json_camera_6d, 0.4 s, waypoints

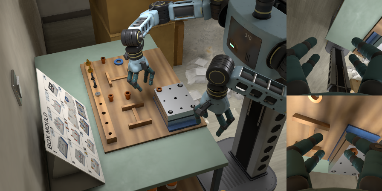R -2 -48 1395, 20 81 55, 77 -48 42, 39, tips 18 -27 131, 19 28 131, -19 28 131, -19 -28 131. L 222 90 1052, 4 73 69, -71 -46 53, 61, tips 19 39 131, 19 -39 131, -19 -38 131, -19 38 131. Base. Camera 1037, -4 -73 -68
{"right": {"position": [-0.002, -0.048, 1.395], "rotation": [-0.606, -0.342, 0.719, 0.771, -0.477, 0.423], "gripper": 0.039, "thumb": [0.018, -0.027, 0.131], "index": [0.019, 0.028, 0.131], "middle": [-0.019, 0.028, 0.131], "ring": [-0.019, -0.028, 0.131]}, "left": {"position": [0.222, 0.090, 1.052], "rotation": [-0.701, 0.509, -0.499, -0.712, -0.461, 0.530], "gripper": 0.061, "thumb": [0.019, 0.039, 0.131], "index": [0.019, -0.039, 0.131], "middle": [-0.019, -0.038, 0.131], "ring": [-0.019, 0.038, 0.131]}, "base": [0.000, 0.000, 0.000]}

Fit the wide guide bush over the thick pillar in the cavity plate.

{"right": {"position": [-0.063, -0.034, 1.430], "rotation": [-0.525, -0.391, 0.756, 0.838, -0.393, 0.379], "gripper": 0.038, "thumb": [0.018, -0.027, 0.131], "index": [0.019, 0.028, 0.131], "middle": [-0.019, 0.028, 0.131], "ring": [-0.019, -0.028, 0.131]}, "left": {"position": [0.222, 0.089, 1.052], "rotation": [-0.701, 0.509, -0.499, -0.712, -0.460, 0.531], "gripper": 0.061, "thumb": [0.019, 0.039, 0.131], "index": [0.019, -0.039, 0.131], "middle": [-0.019, -0.038, 0.131], "ring": [-0.019, 0.038, 0.131]}, "base": [0.000, 0.000, 0.000]}
